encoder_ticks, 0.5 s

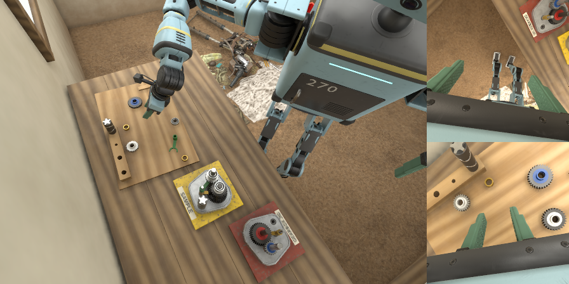R joints 104 105 -112 121 -136 68 101, 296 -613 881, 18 -46 -87, -93 -36 0, 41. L joints 119 39 -66 113 110 -115 79, 394 177 1181, 0 0 -100, 0 -100 0, 110. Torso joints 460. Base. Camera 724 -252 1624, -47 -9 -88, -34 93 9
3230,3239,778,3428,503,2826,3197,41,3400,2497,1302,3329,3294,745,2948,110,460,0,0,2048

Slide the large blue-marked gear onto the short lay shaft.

3186,3310,728,3270,509,2624,3106,41,3402,2496,1303,3328,3295,744,2949,110,459,0,0,2048
